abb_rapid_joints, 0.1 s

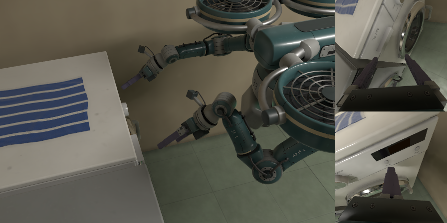R joints 20 57 -16 93 37 -46 -129, 495 -403 761, 81 -12 -57, -36 -88 -32, 0. L joints 39 -2 -33 113 13 -105 159, 419 -5 818, 59 -29 -75, -77 -50 -41, 80. Torso joints 378. Camera 610 689 1595, -19 -72 -67, -96 28 -2
T_ROB_R: MoveAbsJ [19.6,56.9,-16.1,92.5,36.8,-46.1,-129.4], vmax, fine, tool0;
T_ROB_R: g_MoveTo 0.0;
T_ROB_L: MoveAbsJ [38.8,-2.1,-32.9,113.1,13.4,-104.9,158.6], vmax, fine, tool0;
T_ROB_L: g_MoveTo 79.6;
Set_torso [377.6];

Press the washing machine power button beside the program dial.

T_ROB_R: MoveAbsJ [25.1,54.0,-18.8,87.7,37.0,-46.4,-132.3], vmax, fine, tool0;
